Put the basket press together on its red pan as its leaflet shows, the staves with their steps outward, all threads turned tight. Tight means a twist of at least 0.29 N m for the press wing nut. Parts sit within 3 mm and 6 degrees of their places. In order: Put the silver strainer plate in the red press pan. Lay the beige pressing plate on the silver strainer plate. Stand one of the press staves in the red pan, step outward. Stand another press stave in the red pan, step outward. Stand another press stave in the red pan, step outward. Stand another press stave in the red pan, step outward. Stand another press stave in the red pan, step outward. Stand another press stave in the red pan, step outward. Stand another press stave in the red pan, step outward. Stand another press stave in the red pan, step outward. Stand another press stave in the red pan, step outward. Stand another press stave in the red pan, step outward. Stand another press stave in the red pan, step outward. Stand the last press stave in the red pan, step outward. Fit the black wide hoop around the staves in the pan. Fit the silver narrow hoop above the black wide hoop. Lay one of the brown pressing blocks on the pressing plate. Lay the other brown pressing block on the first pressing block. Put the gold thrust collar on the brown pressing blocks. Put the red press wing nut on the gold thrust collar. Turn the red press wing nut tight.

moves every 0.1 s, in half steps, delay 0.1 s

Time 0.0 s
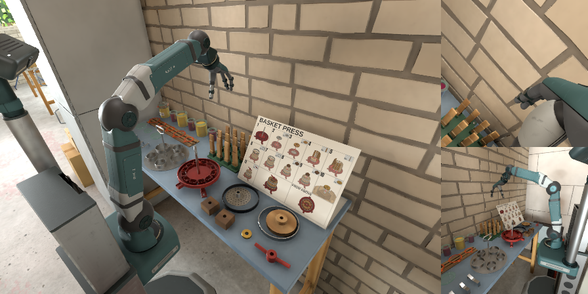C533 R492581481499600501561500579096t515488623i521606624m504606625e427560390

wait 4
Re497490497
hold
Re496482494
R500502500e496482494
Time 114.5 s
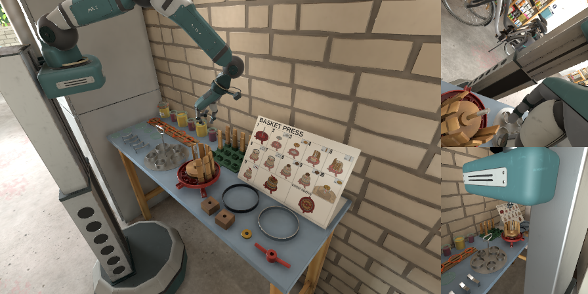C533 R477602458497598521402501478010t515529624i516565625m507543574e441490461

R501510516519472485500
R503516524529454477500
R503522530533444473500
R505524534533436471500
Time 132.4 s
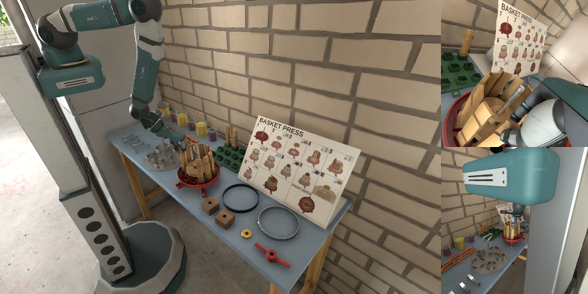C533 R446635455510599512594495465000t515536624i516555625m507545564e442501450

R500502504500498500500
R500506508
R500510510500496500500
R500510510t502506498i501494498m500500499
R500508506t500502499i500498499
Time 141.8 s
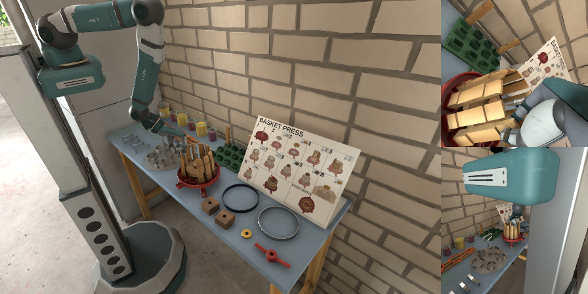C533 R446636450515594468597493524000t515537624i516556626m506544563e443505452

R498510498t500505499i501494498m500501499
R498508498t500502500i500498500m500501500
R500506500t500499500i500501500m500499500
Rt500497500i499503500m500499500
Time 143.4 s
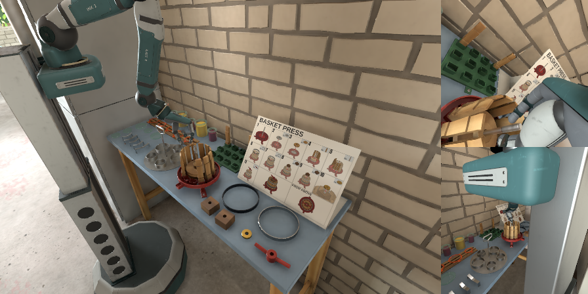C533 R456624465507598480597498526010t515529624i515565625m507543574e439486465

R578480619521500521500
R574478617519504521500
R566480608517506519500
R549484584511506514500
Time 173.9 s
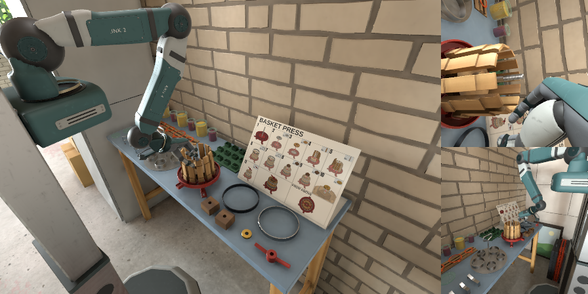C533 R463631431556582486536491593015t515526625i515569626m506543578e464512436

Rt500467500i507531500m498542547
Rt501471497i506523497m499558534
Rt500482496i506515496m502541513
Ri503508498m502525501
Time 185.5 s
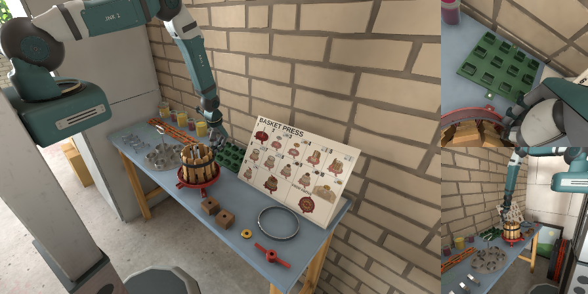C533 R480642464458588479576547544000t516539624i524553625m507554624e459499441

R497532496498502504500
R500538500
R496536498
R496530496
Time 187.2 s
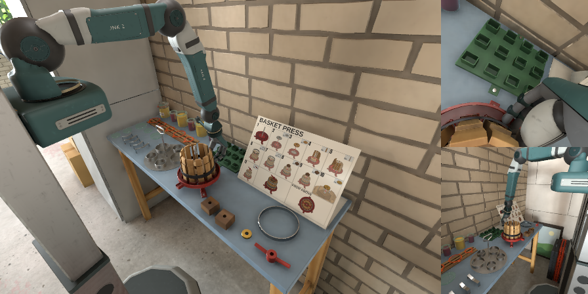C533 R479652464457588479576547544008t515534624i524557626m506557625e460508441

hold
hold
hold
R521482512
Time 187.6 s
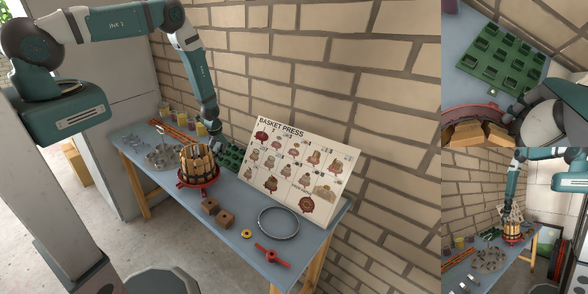C533 R479650464457588479576547544008t516534625i524557626m506557625e460507441

R540468527500502500500
R551472537t500501500
R545490536500500500500i500501500
R526498524m500501500
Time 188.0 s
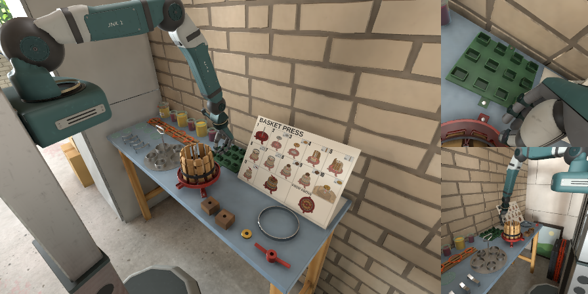C533 R488646470457588479577547543008t516534625i524558626m506557625e460507441

R509500509
hold
hold
hold
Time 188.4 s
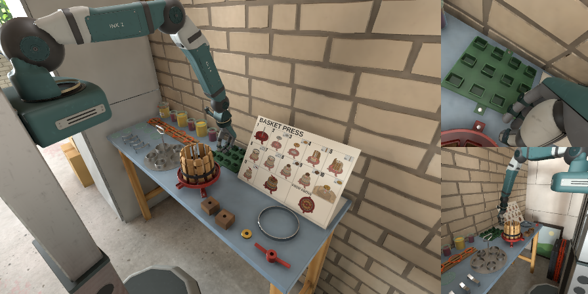C533 R489646471457588479577547543008t516535625i524558626m506558625e460507441

hold
R500498500i499500500e498500499
hold
R500498500e499502497
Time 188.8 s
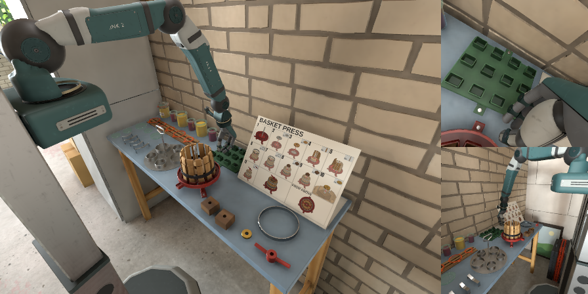C533 R489646471457588479577547543009t516535625i524558626m506558625e460507441

Re496500498
Re496504498
Re496502496
Re494504495
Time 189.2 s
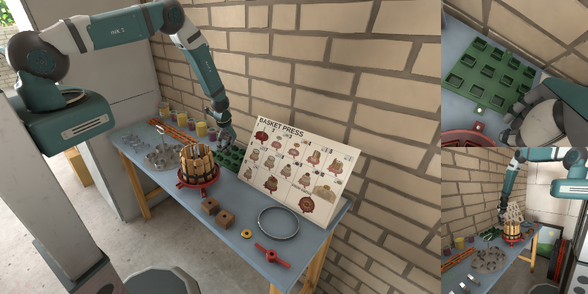C533 R489646471457588480577547544009t516535625i523558626m506558625e459508440

Re494504495
Re494504495
Re494504495
Re492506494
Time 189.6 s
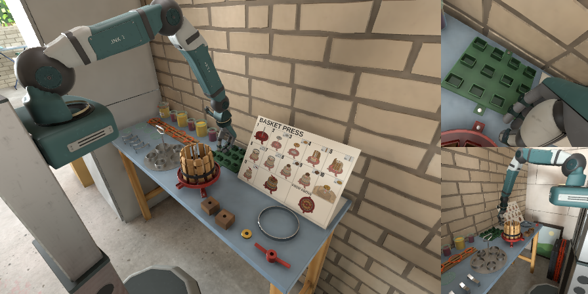C533 R489646471457588479577547543009t516535625i523558626m506558625e458509439

Re490506493
Re490508493
Re490508493
Re490508493
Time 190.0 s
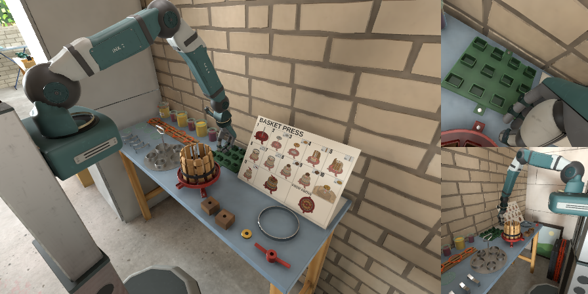C533 R489645471457588480577547544009t516535625i523558626m506558625e456510438

R500502500e490510493
Re490510493
Re492508494
Re494506495
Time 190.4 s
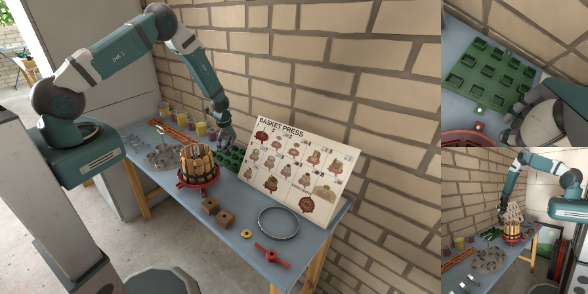C533 R489646471457588479577547543009t516535625i523558626m506558625e454512436

hold
hold
hold
hold
hold
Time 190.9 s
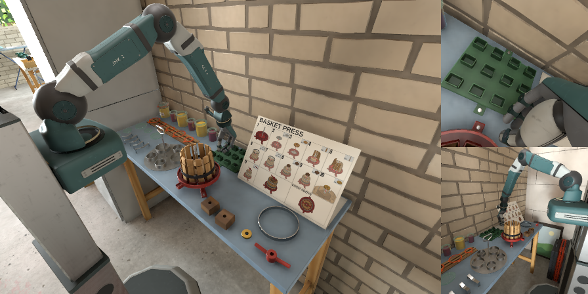C533 R489646471457588479577547543009t516535625i523558626m506558625e454512436

R519504476502506496500t499498500i500502500m500502501
R542508447505514494500
R566512417506520492500
R581516400505524489500m500501500
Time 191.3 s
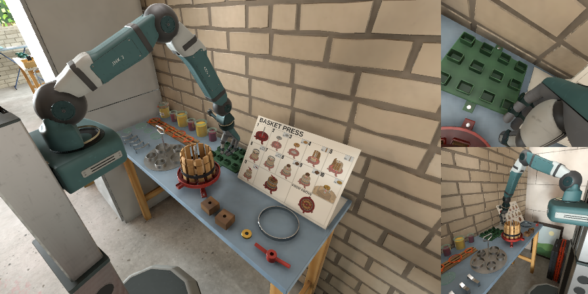C533 R496647462459590485582543538012t515533625i523560626m506560626e458512430

R588518390506526487500
R590518386505526485500
R591518384505526485500
R591518384505526485500
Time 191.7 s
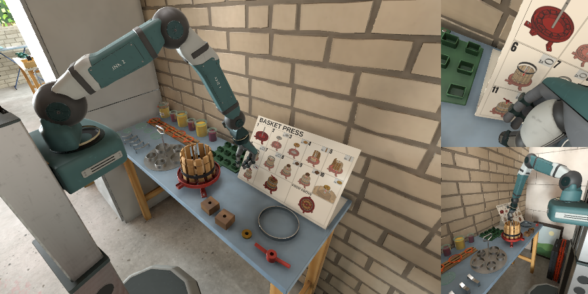C533 R514651440466594496591534523012t515533625i523560626m506561625e467515416

R592520383504524484500
R591520384502522483500
R591518384502522483500
R592514383502522483500
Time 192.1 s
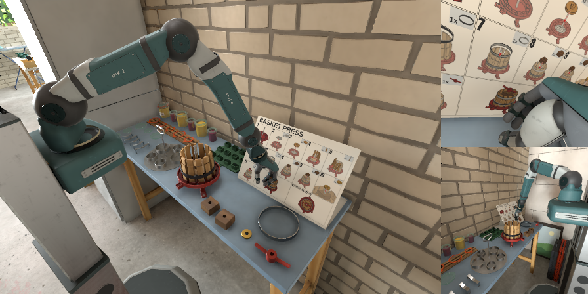C533 R533655418476597503597524508013t515533625i523560626m506561625e473522402

R592512383500520482500
R590512386500518482500
R581522395499516484500
R570536408498512486500
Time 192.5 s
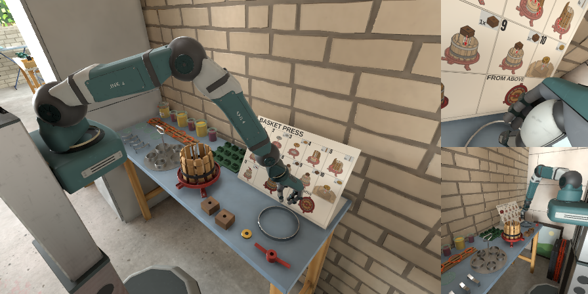C533 R551658395487599505599513495013t515533625i523560626m506561625e477531389

R545546442498508490500
R520548474
R504530493
R501512498
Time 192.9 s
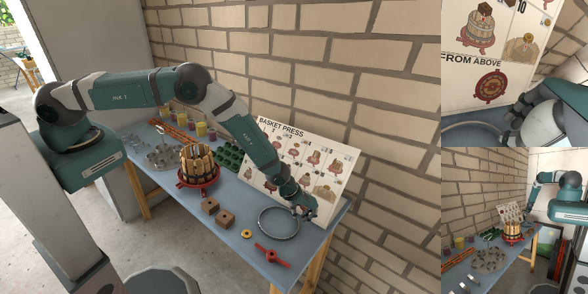C533 R557666388491599505599509491013t515533625i523560626m506561625e479542386

hold
hold
R498514504
R496528507500498500500t500506500i500494500m500495500
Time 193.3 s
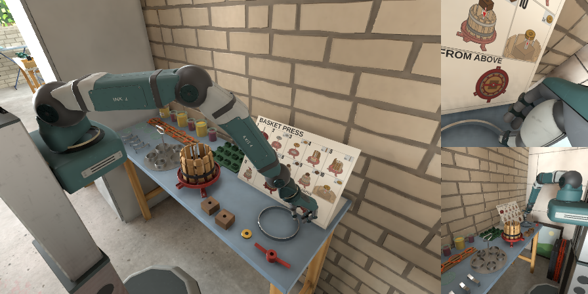C533 R557667388492600505599509491013t515533625i523560626m506561625e479543386

R497534505
R499530502t500506500i500493500m500494500
R500518500t500505500i500498500m500494500
R498508499i500498499m500497500
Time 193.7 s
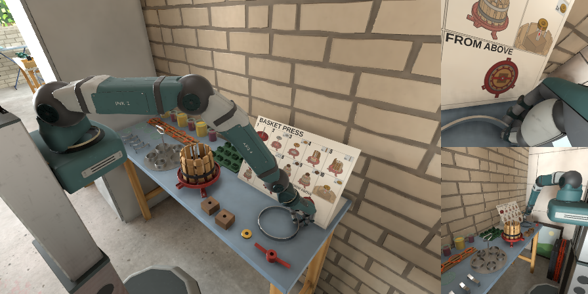C533 R557673389491600505599509492000t515539625i524554626m507554626e479548386

Rt501505498i499496499m500499499
Rt501510496i499494498m499497497
Rt501513495i498492497m499495497
Rt501512495
R500498500499500502500t501513495i498492497m500494497
R503486499500500513500
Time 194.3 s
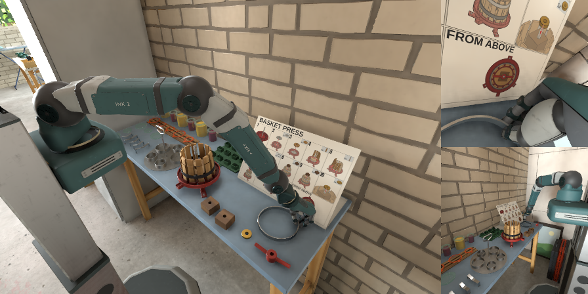C533 R557673388491599505599509492000t515541624i523553626m506553625e479549386

R508472497500500527500m500495498
R512458495501500538500
R509448496502500541500
R493432505501500534500
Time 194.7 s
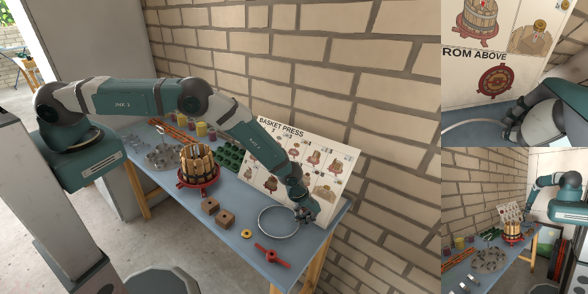C533 R558666388469595505594532492000t514539625i523552625m507553625e479550386

R471418522500498522500i499495498
R442418549501494512500
R416426575500490504500
R403434592500486500500
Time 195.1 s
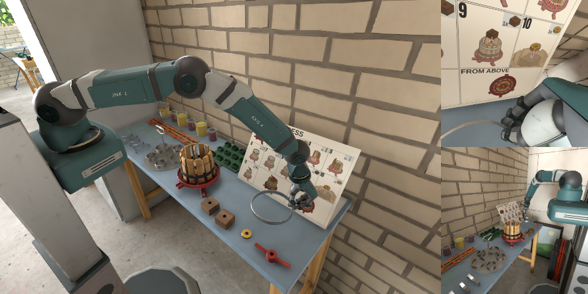C533 R547651396460591504591541495000t514539624i524552625m507553625e477531390

R398436597501484498500
R399436595501482498500
R399434595500482500500
R397432599502480501500
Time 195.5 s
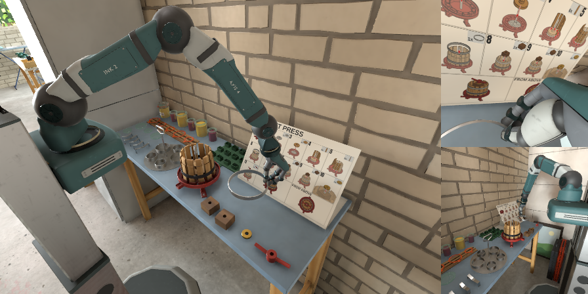C533 R527638415462592500592538507000t514539624i524552625m507553625e468508400

R397432600502480501500
R396434602503478499500
R395438604503474499500
R391442607501472498500
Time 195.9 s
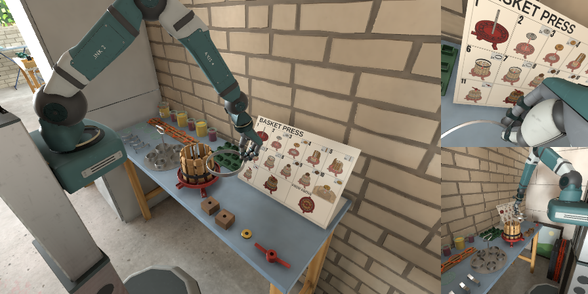C533 R507625434464593495591536522000t514539624i524552625m507553625e454493410

R389446610503470499500
R387456611503468499500
R390468609503468499500
R410498587503474499500
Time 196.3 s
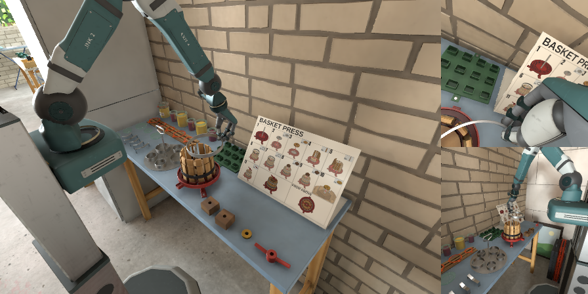C533 R486616455467594489584534542000t514539624i524552625m507553625e439484418

R437528560503482499500t503515494
R466546532500490500500
R486542515
R495526506
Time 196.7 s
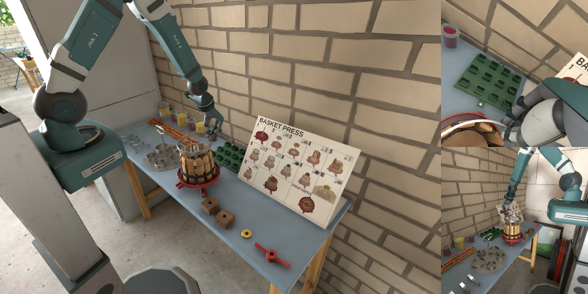C533 R478623463469594487580534549000t515539624i524552625m507553625e439487425

hold
hold
R498498499500500500500
R500500500
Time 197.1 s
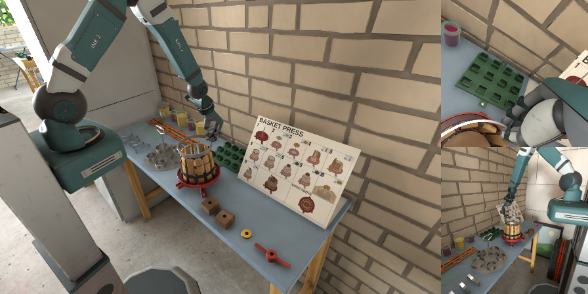C533 R477624463469594487580533549000t515539624i524552625m507553625e440488425

hold
R500506500503506499500
R501512498505510498500
R501518498505510498500
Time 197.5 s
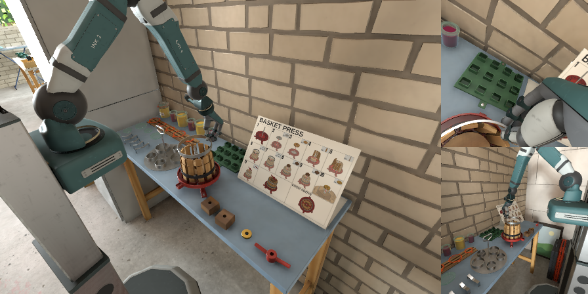C533 R477625463469595490582532547000t515539624i524552625m507553625e440489426

R501518498504506497500
R498512499
hold
R500500500500500500500
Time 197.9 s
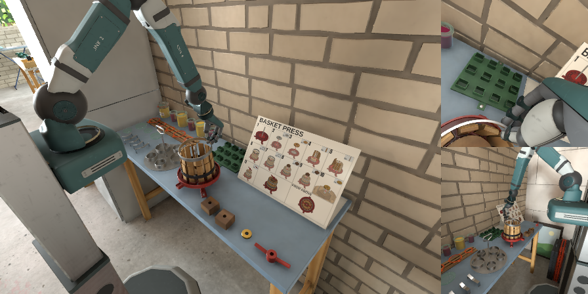C533 R477628463470595493584530545000t515539624i524552625m507553625e441490427

hold
hold
R498504499502500496500
R496510498504500496500
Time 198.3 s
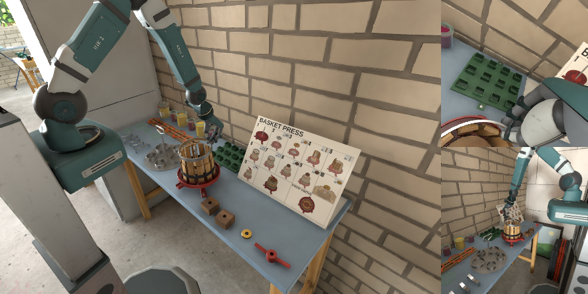C533 R478628463471596494584528546000t515539624i524552625m507553625e442490427

R496518498504500496500
R498522499504500497500t502512496i499496499m499496498
Rt501504499i500499500m500499500
R500504500500500500500t500499500i500501500m500501500
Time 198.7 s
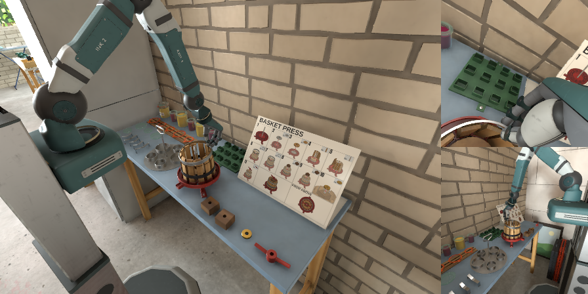C533 R477632463474596496585525546000t515538624i524552626m506553625e443493428

Rt500497500i500504500m500503500
Rt500496500i501507501m500506500
Rt500495500i500508500m500506500
Rt500497499i500505499
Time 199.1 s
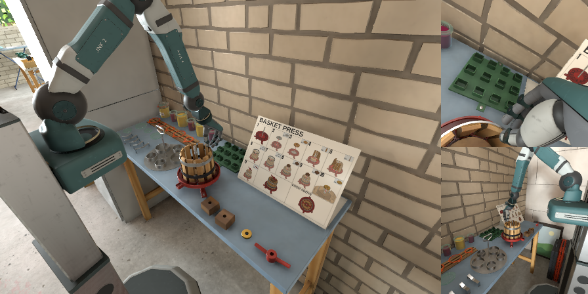C533 R477632463474596496585525546010t515534625i524559626m506559625e443493428

Rt500499500i500502499
hold
R500492500
R502486501
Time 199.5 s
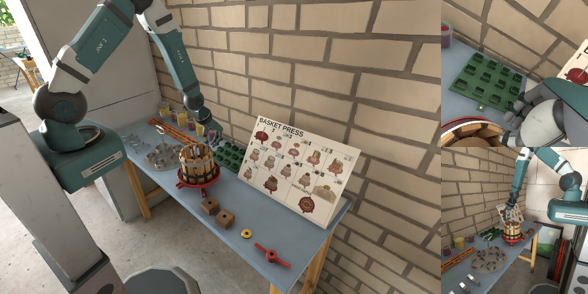C533 R477632463474596496585525546013t515533625i524561625m507561625e443492428

hold
hold
hold
R504486502
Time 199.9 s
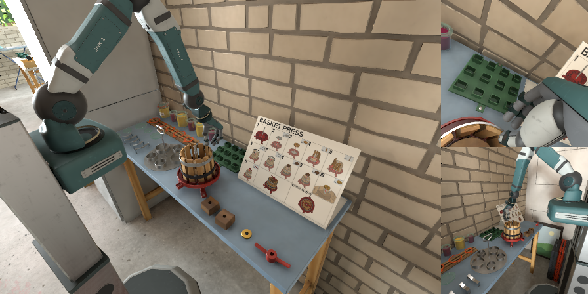C533 R478630463474596496585525546013t515533625i524561625m507561625e442491427

R505474503
R504478502
hold
hold
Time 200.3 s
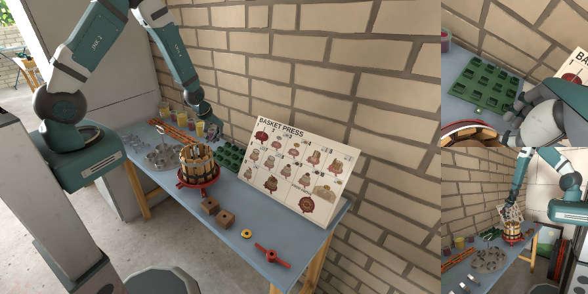C533 R478627463474596496585525546013t515533625i524561625m507561625e441489426

R500500500
hold
R498492499
R500478500e498480499
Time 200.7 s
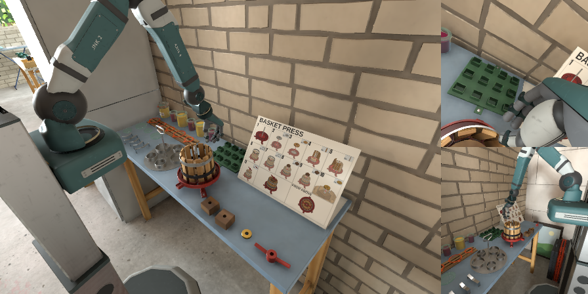C533 R478626463474596496585525546013t515533625i524561625m507561625e440489426

R500464500e500464500
R500450500e498452499
R501446498e496450496
R500450500e497452496
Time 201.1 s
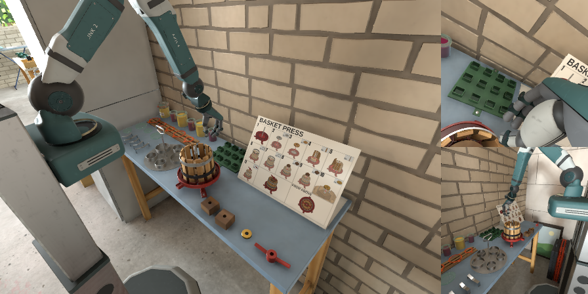C533 R478617463474596496585525546013t515533625i524561625m507561625e440480425

R500452500e498454499
R500456500e500456500
R500458500e502458501
R500458500e502458501
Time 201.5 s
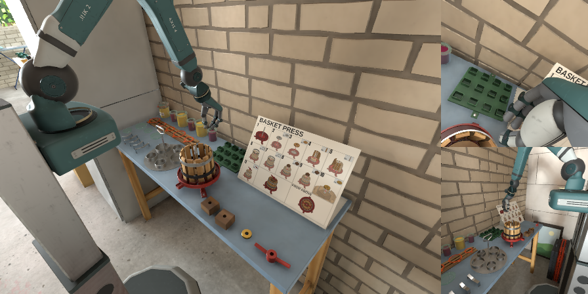C533 R478608463474596496585525546013t515533625i524561625m507561625e440471425

R500456500e500456500
R500458500e500458500
R500460500e502460501
R500470500e506466505
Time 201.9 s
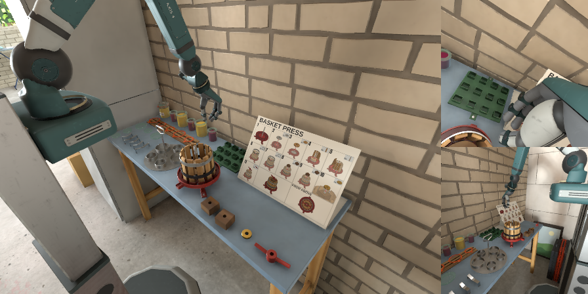C533 R478599463474596496585525546013t515533625i524561625m507561625e440462425

R500482500e506478505
hold
R500500500
hold
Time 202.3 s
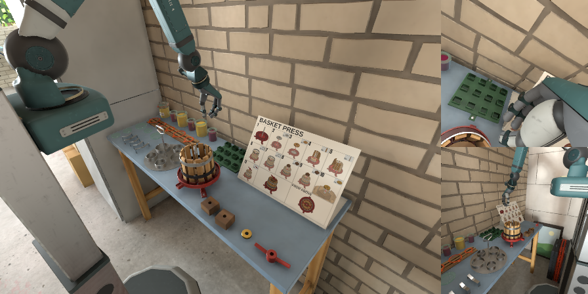C533 R478597463474596496585525546013t515533625i524561625m507561625e441459426

hold
R499522479500496496500t500498500i500502500m500502500
R497550456499490488500t500486500i500514500m500514500
R494580430497486483500t500474500i499523501m500521501
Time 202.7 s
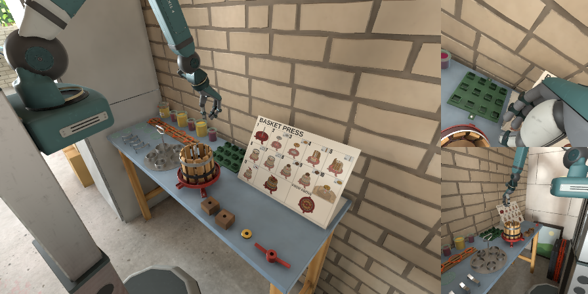C533 R478601459477597495584522549021t515529625i524565625m507565625e443462426

R493596414495482478500t500476500i499522500m500524500
R493604405495482475500i500515500
R492606404493482474500
R492608404491484473500
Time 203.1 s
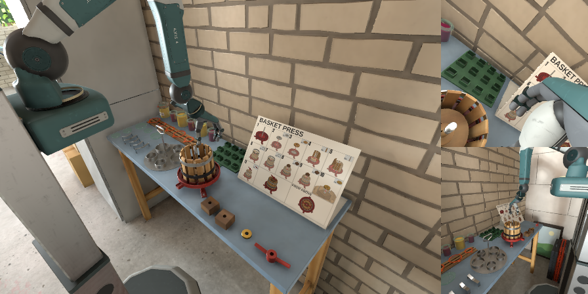C533 R477622441494599489580511559067t515506625i524588626m507588625e458478426

R492608404488486474500
R493606401487488473500
R493604401485490472500
R493604411486492475500
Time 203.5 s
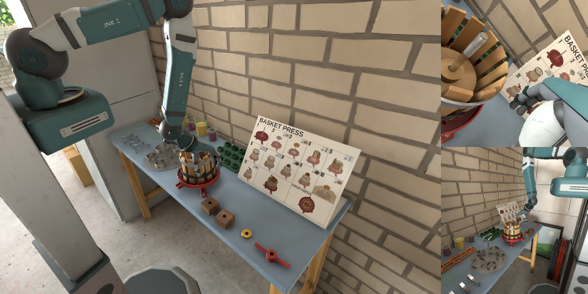C533 R476644422514597480576502565069t515505625i524589626m507589625e472506420

R495602428486494479500
R499584457
R499562479496500496500
R500532496
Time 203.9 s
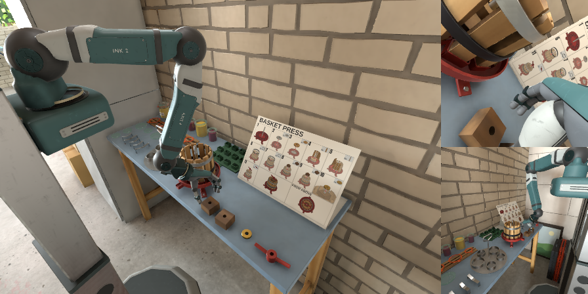C533 R475661412523594474574500567069t515505625i524589626m507589625e475528413

R501512498
hold
hold
R502514501500498500500
